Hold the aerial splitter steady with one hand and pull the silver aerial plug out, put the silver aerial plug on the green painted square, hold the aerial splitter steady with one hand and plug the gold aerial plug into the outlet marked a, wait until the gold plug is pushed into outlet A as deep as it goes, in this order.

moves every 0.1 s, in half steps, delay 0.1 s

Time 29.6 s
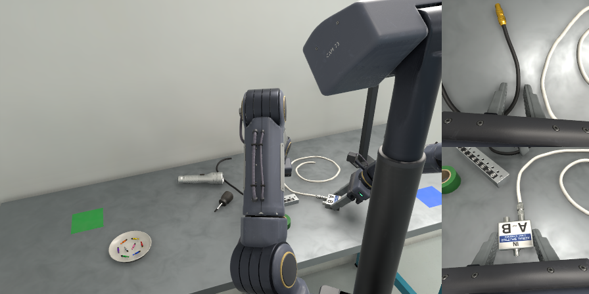C531 R582701487441577525539500592054e630610409 L534700514498593537600500505026e520591436

L512422479498518500500
L520434478496536502536
L528464479496552502500
L534490481494560501500
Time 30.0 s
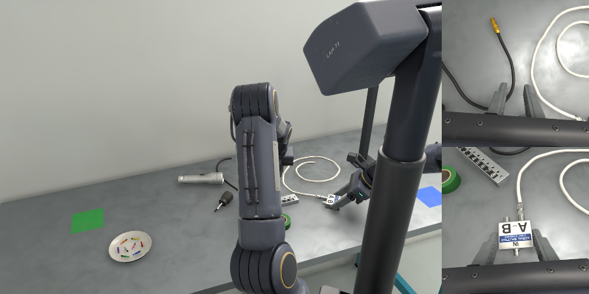C531 R582701486441577525539500592054e630610409 L537687511503593536600500490026e513586430

L536496481494562501500
L536496483494564503500
L536498481494564503500
L536498481496564504500
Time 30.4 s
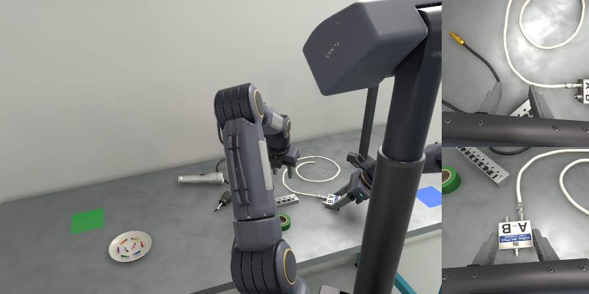C531 R582701487441577525539500592054e630610409 L544686507516595527585501447050e506588431

L536498481496564504500
L536498481495562506500
L536498481497562506500
L536496481499564506500
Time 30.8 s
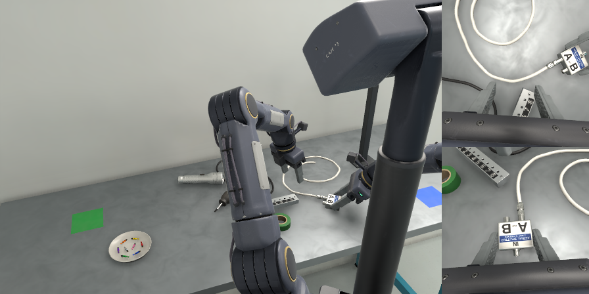C531 R582701487441577525539500592054e630610409 L552686504523596514551500414062e503592436

L534498481499564508500
L536498481499564508500
L536498481499562506500
L538500480499560506500
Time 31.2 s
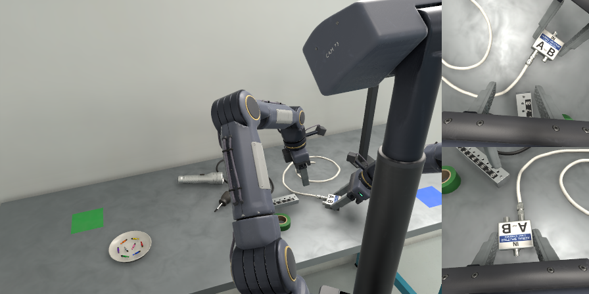C531 R582701487441577525539500592054e630610409 L561686499521598500498501400062e506597442

L544508478501558506500
L544518478502542504500
L538522482502522502500
L525518486500508500500
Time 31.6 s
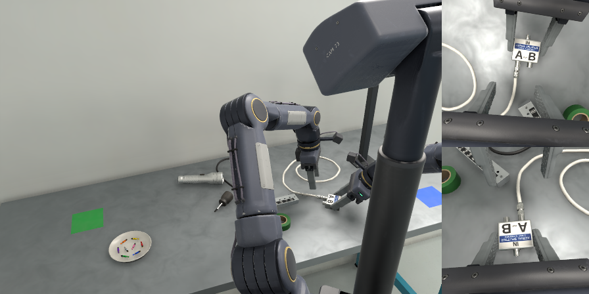C531 R582701487441577525539500592054e630610409 L568688496516598494464500407062e510600445

L511508493500502500500
hold
hold
L500518498500498500470
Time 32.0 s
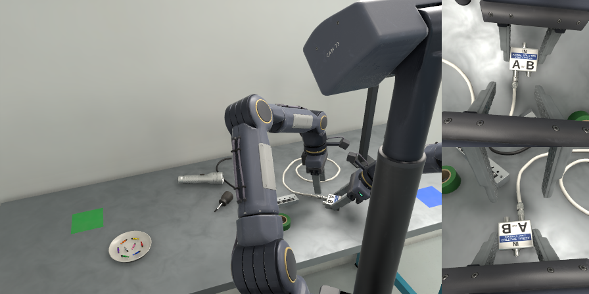C531 R582701487441577525539500592054e630610409 L572690494516599493461500408062e512601446

L500538498
L500542500
L500536500
L498528498
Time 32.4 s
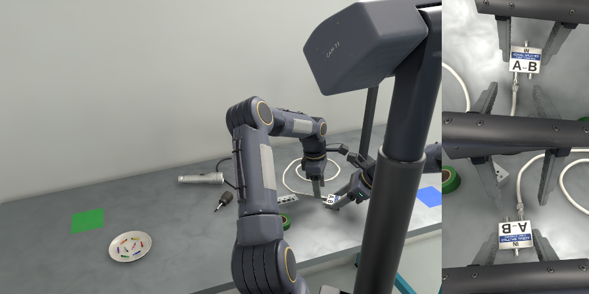C531 R582701487441577525539500592054e630610409 L572697494516598493461500408050e513604448

L498520496
L500510498
L500502498
hold
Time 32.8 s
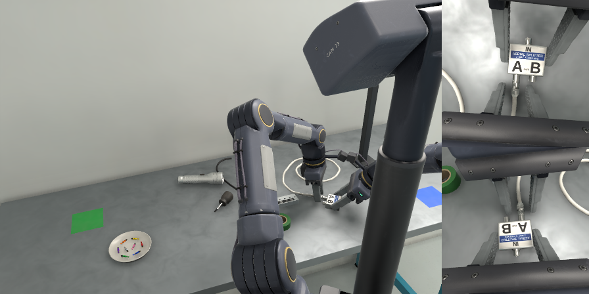C531 R582701487441577525539500592054e630610409 L572702494516598493461500408032e514606450

L500498498500500500468
hold
hold
hold
